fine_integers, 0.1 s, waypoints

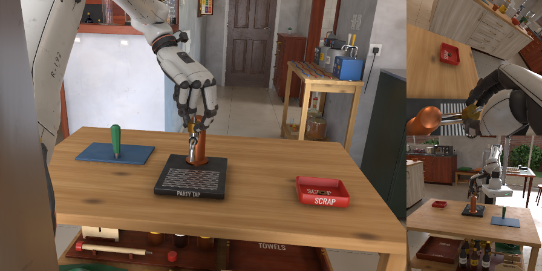R 540 -359 173, 0 0 -100, -83 -55 0, 23, tips 21 44 176, 34 89 178, 8 89 177, -15 61 79, -31 59 72. Camera -264 -118 443, 89 -30 -34, -31 -95 3
54017,-35909,17305,27646,-14890,-70,2341,2150,4434,17594,3443,8893,17767,840,8918,17732,-1455,6082,7925,-3113,5911,7186

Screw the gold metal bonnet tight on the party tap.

53946,-35838,17496,27638,-14964,-10,1090,2197,4577,17548,3393,8846,17721,841,8871,17683,-1491,6130,7890,-3046,5904,7184
